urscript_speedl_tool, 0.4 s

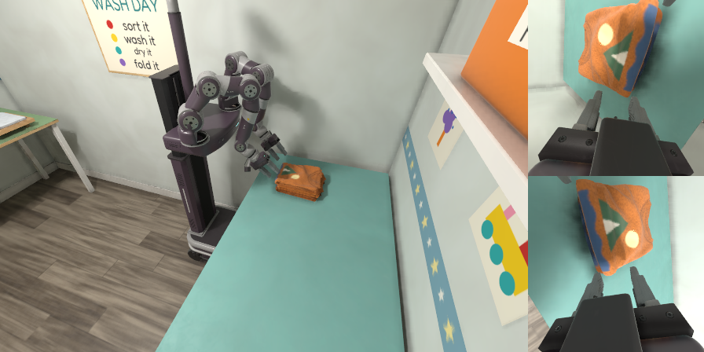R 44 774 992, 70 71 -9, 67 -69 -28, 50. L 95 772 1145, 64 71 -31, -69 70 19, 50. Base. Camera 1662, 0 63 78, 100 0 0

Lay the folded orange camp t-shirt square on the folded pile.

speedl(in_tool([-0.076, 0.135, -0.113, -0.01, 0.01, 0.00]), a=5) # right
rq_move(76) # right
speedl(in_tool([-0.081, -0.132, -0.107, 0.01, 0.01, 0.00]), a=5) # left
rq_move(77) # left
set_base([0.000, 0.000, 0.000])
